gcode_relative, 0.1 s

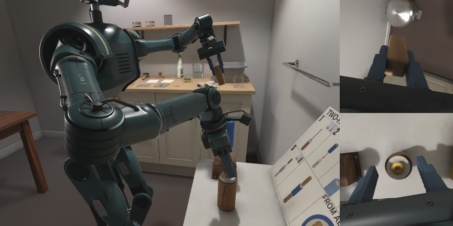R 465 -246 944, 34 -1 -94, -4 -100 0, 62. L 473 163 1149, 32 -5 -95, -93 18 -32, 27. Base. Camera 365 -767 1291, -11 94 -34, 99 10 -4

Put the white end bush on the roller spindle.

T1 G91 G1 X-0.9 Y0.1 Z-7.1
T2 G91 G1 X0.0 Y0.0 Z0.0 A0.0 B0.0 C0.0 S17.2
